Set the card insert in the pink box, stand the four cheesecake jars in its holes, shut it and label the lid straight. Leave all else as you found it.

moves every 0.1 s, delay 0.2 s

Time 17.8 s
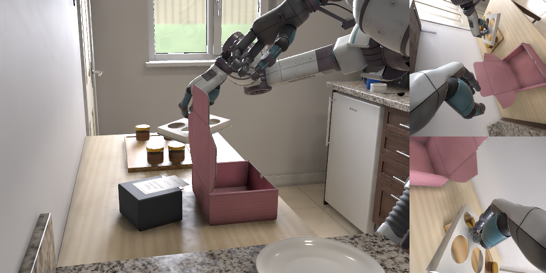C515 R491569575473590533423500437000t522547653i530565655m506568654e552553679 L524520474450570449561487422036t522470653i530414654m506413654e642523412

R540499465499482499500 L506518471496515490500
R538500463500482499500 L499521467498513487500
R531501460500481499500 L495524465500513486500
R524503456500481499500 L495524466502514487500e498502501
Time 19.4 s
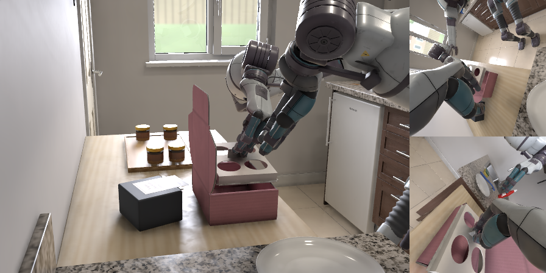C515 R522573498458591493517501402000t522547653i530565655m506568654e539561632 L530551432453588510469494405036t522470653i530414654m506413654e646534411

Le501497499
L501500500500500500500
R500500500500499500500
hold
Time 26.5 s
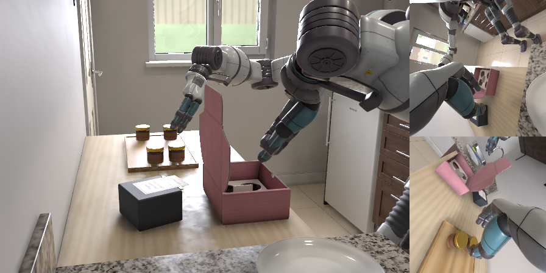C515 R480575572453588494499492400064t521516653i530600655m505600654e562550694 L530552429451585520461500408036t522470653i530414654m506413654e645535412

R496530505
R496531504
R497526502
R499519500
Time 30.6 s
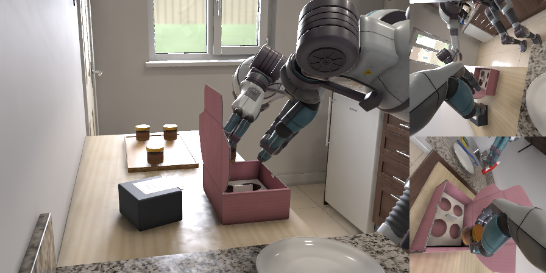C515 R514574509453588506474493404047t522524653i530592655m506592654e543567640 L529552429451585520461500408036t522470653i530414654m506413654e645535412

R500501495
hold
hold
hold
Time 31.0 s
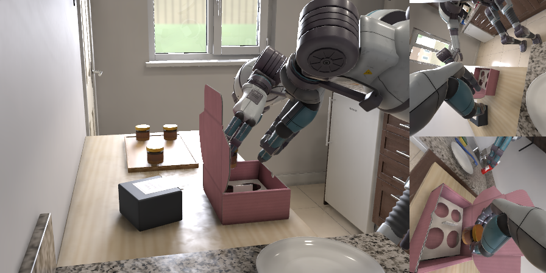C515 R514574504453588507473493404047t522524653i530592655m506592654e542567632 L529552429451585520461500408036t522470653i530414654m506413654e645535412

R499505500499500500500
R498513500
R497525501t500514497
R497531501
R499530501
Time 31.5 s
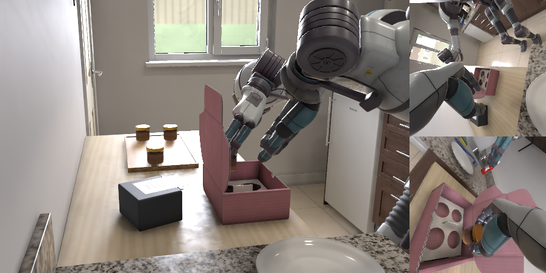C515 R514577504453588506473492404047t522524653i530592655m506592654e543569633 L530552429451585520461500408036t522470653i530414654m506413654e645535412

R500524500e506509506
R500519500e504506504
R500515500e504506503
R501513500e504506502
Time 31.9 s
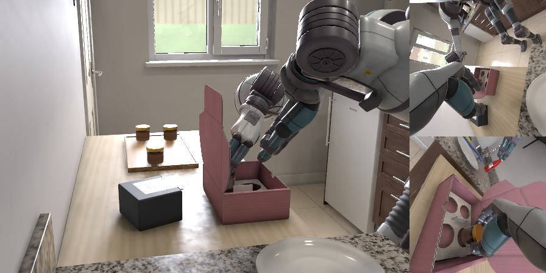C515 R513589504453588506473492404047t521524653i530592655m506592654e546574635 L529552429451585520461500408036t522470653i530414654m506413654e645535412

R500510500e503504502
R500506500
R500503500
hold
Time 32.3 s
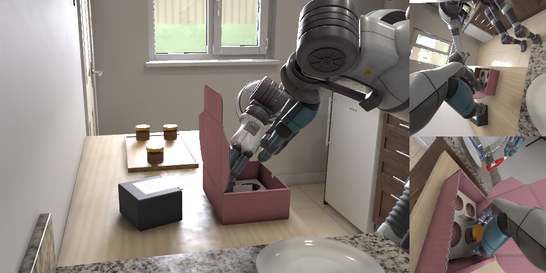C515 R513595504452588506473492404047t521524653i530592655m506592654e548577636 L529552429451585520461500408036t522470653i530414654m506413654e645535412

hold
hold
R500500500500501500500t500507499i500496499m500498499
R500499500t501500500i500499500m500499500
R500498500t500499500i500501500m500501500
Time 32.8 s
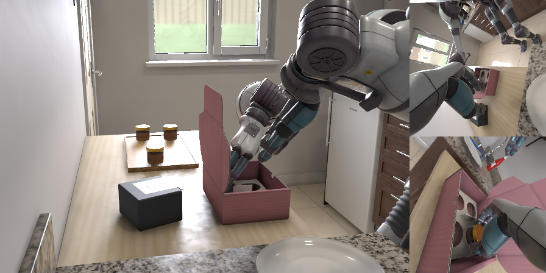C515 R513595504452588506473492404047t521524653i530592655m506592654e548577637 L529552429451585520461500408036t522470653i530414654m506413654e645535412

R500497500
R500492500t499500500i500501500m500501500
R500486500t500499500i500501500m500502500
R500476500i500501500
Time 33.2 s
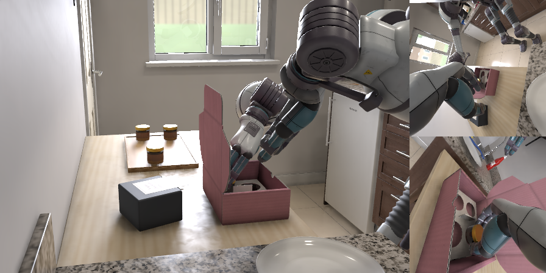C515 R513595505452588507472492404051t522522653i530593655m506593654e548577636 L529552429451585520461500408036t522470653i530414654m506413654e645535412

R500470502t500499500m500501500
R501467509500499500500
R502470519500498500500
R504479535500497500500t500501500e499485534
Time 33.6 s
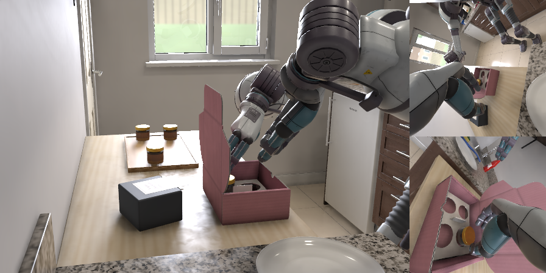C515 R513584505452588506473492404053t521521653i530594655m506595654e545573635 L529552429451585520461500408036t522470653i530414654m506413654e645535412

R506489547500497500500e505488550
R506494554500497501500
R505495555500496501500
R501495554501496500500
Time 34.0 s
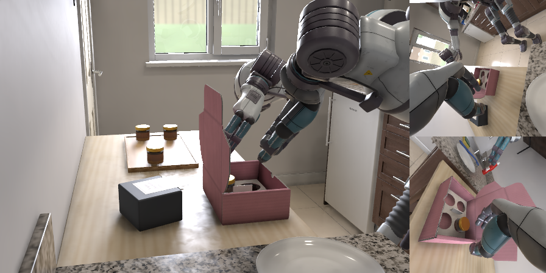C515 R515576521451587504477491403053t521521653i530594655m506595654e545568648 L529552429451585520461500408036t522470653i530414654m506413654e645535412

R494496552501495500500
R481497548500495500500
R469500542500495500500
R459502533500496501500e512480531
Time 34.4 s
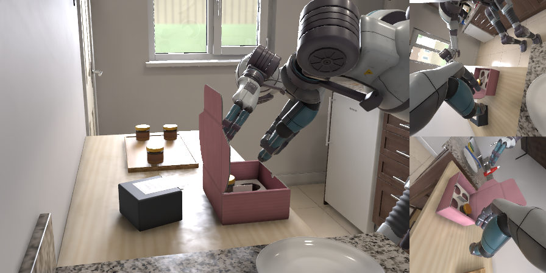C515 R514574543449586501484491402052t521521653i530594655m506595654e552562673 L530552429451585520461500408036t522470653i530414654m506413654e645535412

R453503525500496501500
R449503520500496501500
R449502519500496501500
R449502519500496501500
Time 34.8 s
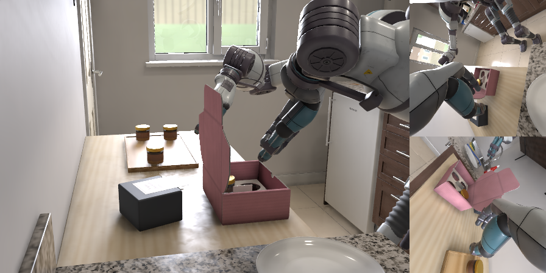C515 R497574556449586497490491401052t521521653i530594655m506595654e558555687 L530552429451585520461500408036t522470653i530414654m506413654e645535412

R450502519500497501500
R453503517500497501500
R459502515500497501500
R471501510500498501500
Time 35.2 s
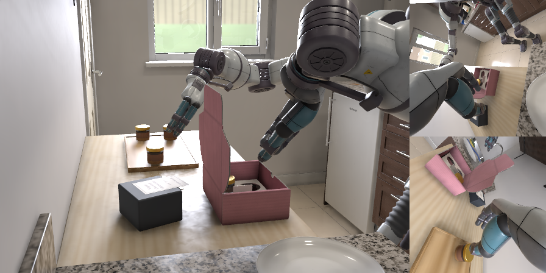C515 R478575563448585495495491400052t521521653i530594655m506595654e557552688 L530552429451585520461500408036t522470653i530414654m506413654e645535412

R483501506500499501500
R492501503
R497500502500500501500
R499500501
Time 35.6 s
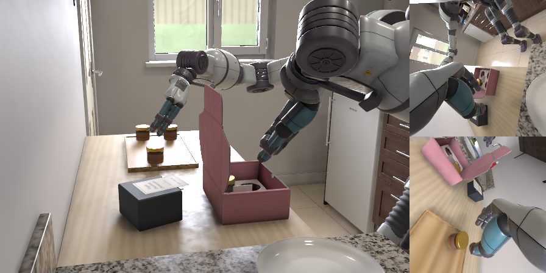C515 R464576567448585493499491400052t521521653i530594655m506595654e556552685 L529552429451585520461500408036t522470653i530414654m506413654e645535412

hold
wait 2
R500505500t500496500i500504500m500504500
R499512501t500494500i500506500m500506500
R498523502
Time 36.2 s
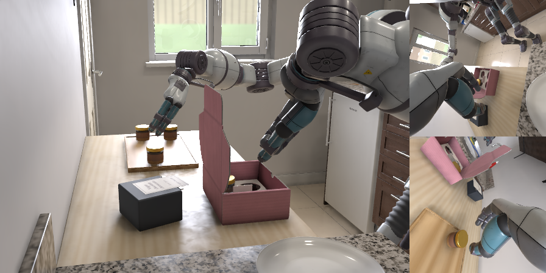C515 R463576568447585493499491400052t521521653i530594655m506595654e556552685 L529552429451585520461500408036t522470653i530414654m506413654e645535412

R498530502
R498530502e504507501
R498525501
R499517500500499501500
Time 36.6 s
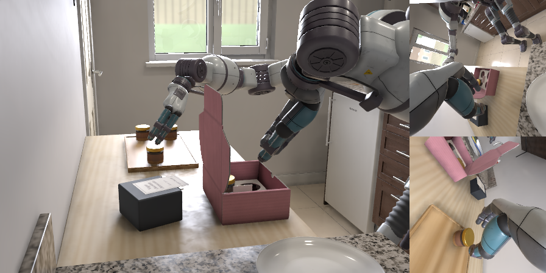C515 R463582568447585493499491400063t521516653i530600655m505600655e557555686 L530552429451585520461500408036t522470653i530414654m506413654e645535412

R500513499
R500507500
R500503500
hold
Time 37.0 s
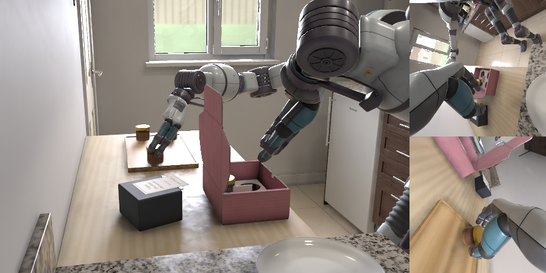C515 R462593568447584492500491400064t521516653i530600655m506600655e558557686 L530552429451585520461500408036t522470653i530414654m506413654e645535412

R500500500
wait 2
Rt500505500i500496500m500496500
Rt500509500i500493500m500493500
Rt500511500i500490500m500490500
Rt500504500i500495500m500495500
